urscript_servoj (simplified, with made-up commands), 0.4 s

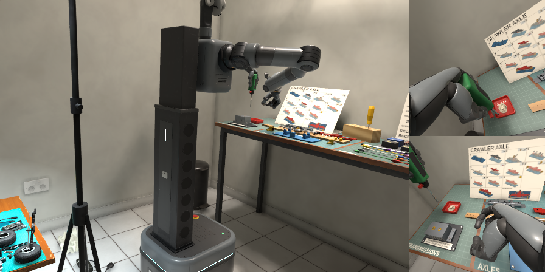R joints 56 82 -81 135 40 -34 113, 490 -77 950, -12 64 -76, 97 -9 -23, 6, tips 17 30 108, 25 63 109, 6 43 75, -13 40 67. L joints 75 65 -59 100 -120 76 -116, 621 139 1064, 7 -3 -100, -98 -18 -6, 35, tips 18 -18 123, 26 -70 124, 6 -69 124, -16 -87 121. Torso joints 661. Base. Camera -992 -1178 1135, 66 72 -21, 75 -66 5
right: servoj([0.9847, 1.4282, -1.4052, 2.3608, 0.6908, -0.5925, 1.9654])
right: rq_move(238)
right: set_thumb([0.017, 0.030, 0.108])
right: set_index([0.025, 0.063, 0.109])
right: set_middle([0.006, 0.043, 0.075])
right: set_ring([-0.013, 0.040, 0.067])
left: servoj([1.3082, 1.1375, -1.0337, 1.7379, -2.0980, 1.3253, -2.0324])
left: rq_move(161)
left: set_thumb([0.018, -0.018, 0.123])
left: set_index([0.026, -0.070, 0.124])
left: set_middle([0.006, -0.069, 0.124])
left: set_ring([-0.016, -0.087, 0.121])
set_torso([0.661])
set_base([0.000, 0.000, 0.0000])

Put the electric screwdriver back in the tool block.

right: servoj([1.0914, 1.5856, -1.4221, 2.4585, 0.8654, -0.6171, 1.7188])
right: set_index([0.026, 0.063, 0.109])
left: servoj([1.3082, 1.1427, -1.0271, 1.6933, -2.0829, 1.3108, -2.0620])
left: rq_move(201)
left: set_thumb([0.022, -0.055, 0.111])
left: set_index([0.024, -0.046, 0.116])
left: set_middle([0.006, -0.055, 0.119])
set_base([0.000, 0.000, -0.0001])
